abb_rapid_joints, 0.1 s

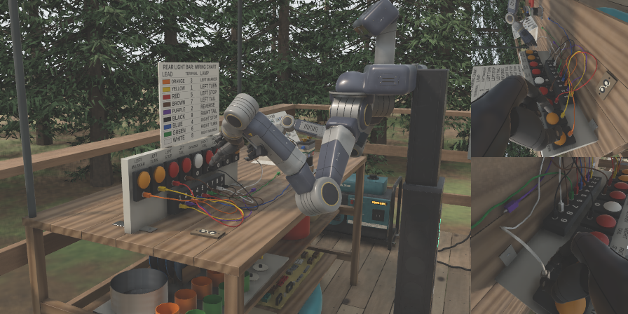R joints 54 51 -61 75 68 -56 -110, 649 -299 134, 78 -21 -59, 7 96 -26, 0, tips 14 37 124, 16 58 125, 6 45 63, -10 43 56, -22 42 51. L joints 83 53 -30 91 95 -110 -108, 402 440 286, 71 0 -71, 1 100 0, 13, tips 15 -27 124, 15 -67 126, 6 -44 74, -10 -41 66, -21 -39 59. Torso joints 646. Base. Camera -224 1534 556, 45 -87 -20, -89 -46 0
T_ROB_R: MoveAbsJ [54.1,51.3,-61.0,75.4,68.3,-56.2,-110.1], vmax, fine, tool0;
T_ROB_R: g_MoveTo 0.0;
T_ROB_R: Set_thumb [14.5,36.9,123.5];
T_ROB_R: Set_index [15.8,58.4,124.7];
T_ROB_R: Set_middle [6.3,44.8,62.8];
T_ROB_R: Set_ring [-10.2,43.1,55.8];
T_ROB_R: Set_little [-22.0,42.0,51.1];
T_ROB_L: MoveAbsJ [82.7,52.8,-29.9,91.3,95.3,-110.4,-108.2], vmax, fine, tool0;
T_ROB_L: g_MoveTo 12.9;
T_ROB_L: Set_thumb [15.3,-27.4,124.5];
T_ROB_L: Set_index [14.9,-66.9,125.8];
T_ROB_L: Set_middle [6.2,-43.6,74.2];
T_ROB_L: Set_ring [-9.7,-40.7,65.6];
T_ROB_L: Set_little [-21.5,-38.8,59.4];
Set_torso [646.4];
Set_base [0.0,0.0,0.0];

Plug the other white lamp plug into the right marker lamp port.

T_ROB_R: MoveAbsJ [50.1,54.4,-59.2,68.3,74.1,-57.5,-117.3], vmax, fine, tool0;
T_ROB_R: Set_thumb [19.0,61.9,112.4];
T_ROB_R: Set_index [20.7,34.0,113.4];
T_ROB_R: Set_middle [6.2,44.9,63.4];
T_ROB_R: Set_ring [-10.3,43.3,55.4];
T_ROB_R: Set_little [-21.5,41.8,51.4];
T_ROB_L: MoveAbsJ [82.8,52.8,-29.8,91.3,95.3,-110.5,-108.2], vmax, fine, tool0;
T_ROB_L: g_MoveTo 12.8;
T_ROB_L: Set_thumb [14.9,-27.0,124.0];
T_ROB_L: Set_index [14.6,-66.8,125.8];
T_ROB_L: Set_middle [6.1,-43.7,74.2];
T_ROB_L: Set_ring [-9.7,-40.6,65.0];
T_ROB_L: Set_little [-20.8,-38.2,58.5];
Set_base [0.1,0.0,0.0];
